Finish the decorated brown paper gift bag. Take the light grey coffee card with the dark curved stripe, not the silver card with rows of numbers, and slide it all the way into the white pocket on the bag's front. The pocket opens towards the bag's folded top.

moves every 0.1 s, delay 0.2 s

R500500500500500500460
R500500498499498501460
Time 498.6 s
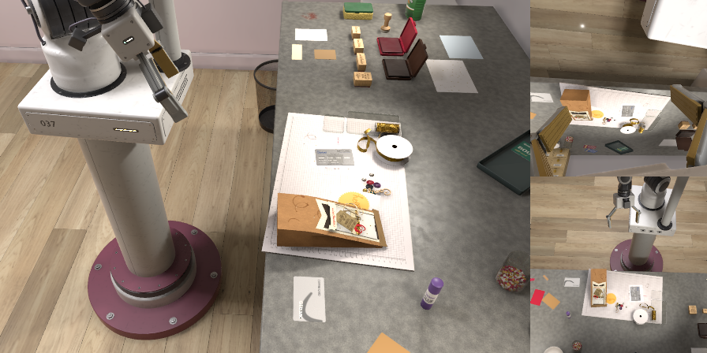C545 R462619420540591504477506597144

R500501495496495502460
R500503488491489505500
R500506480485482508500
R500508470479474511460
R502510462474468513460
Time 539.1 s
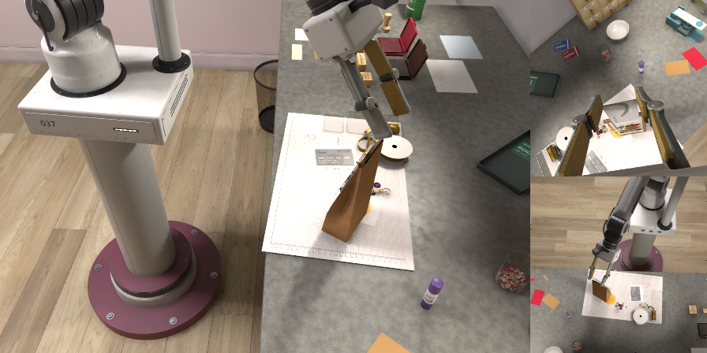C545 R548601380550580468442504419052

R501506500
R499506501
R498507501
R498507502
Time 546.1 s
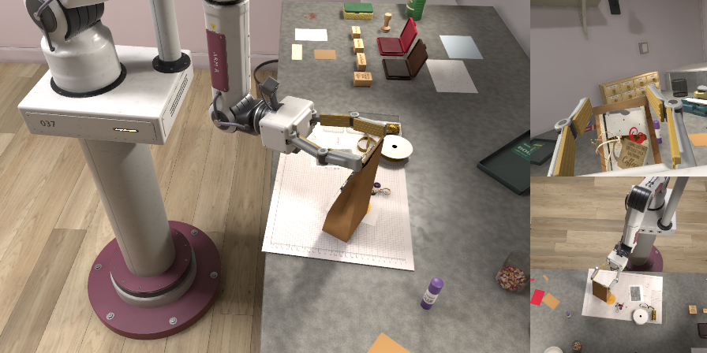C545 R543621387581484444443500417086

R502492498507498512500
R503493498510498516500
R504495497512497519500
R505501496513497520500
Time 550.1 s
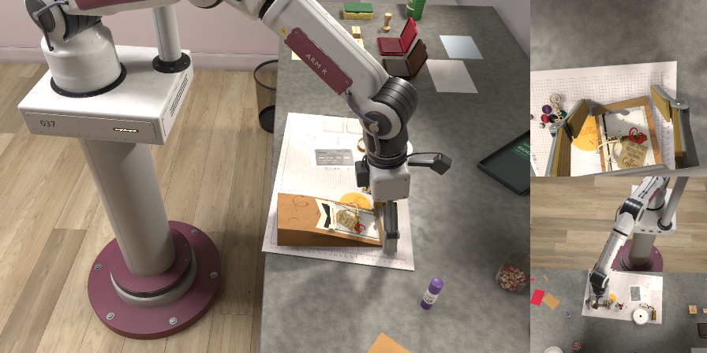C545 R559668384517599500497500400107

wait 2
R500496500
R499490500
R498476500
R494459500
R489445500
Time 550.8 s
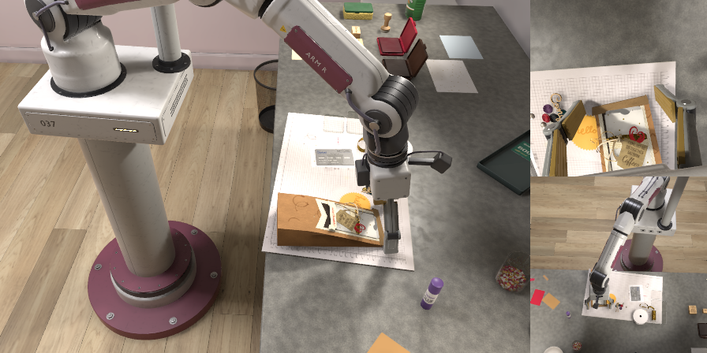C545 R559666384517599500497500400107

R483436500
R481440500
R482452500
R487468500
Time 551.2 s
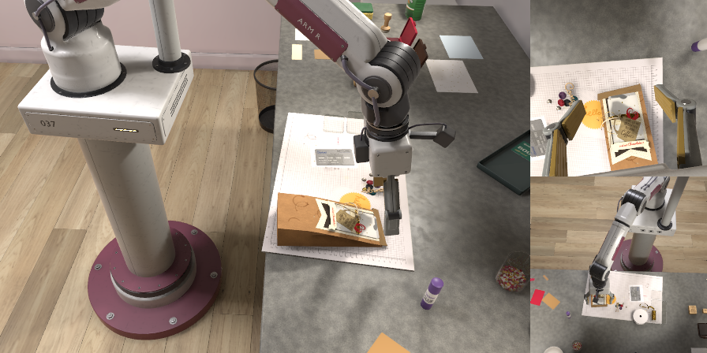C545 R555649384518598499497500400107

hold
hold
hold
hold
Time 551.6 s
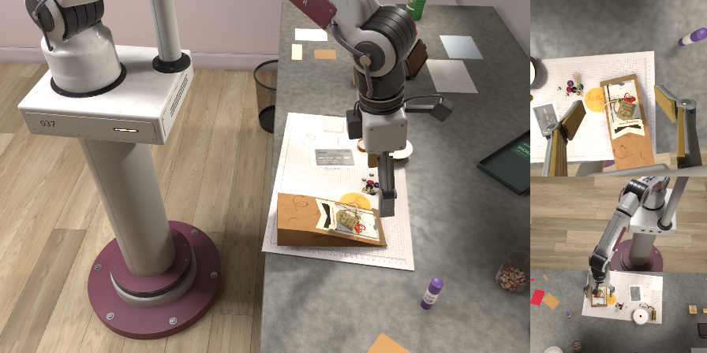C545 R552641384517598500497500400107

hold
hold
hold
hold
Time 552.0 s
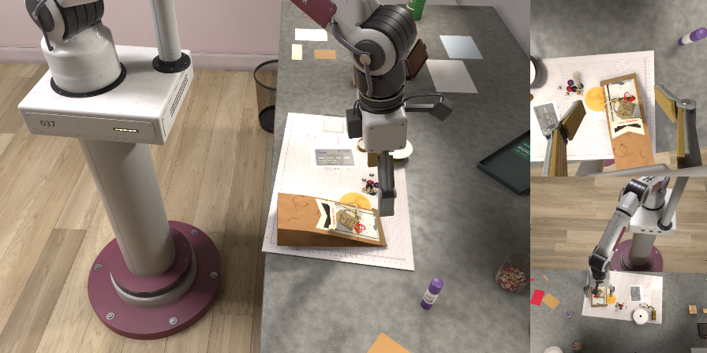C545 R552641384517599500497500400107

hold
hold
hold
hold
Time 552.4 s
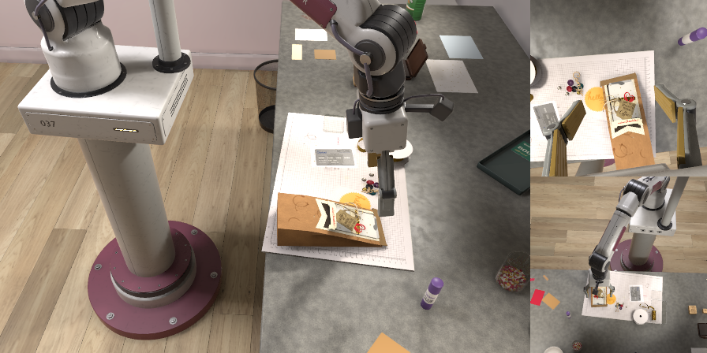C545 R552641384517599500497500400107

done
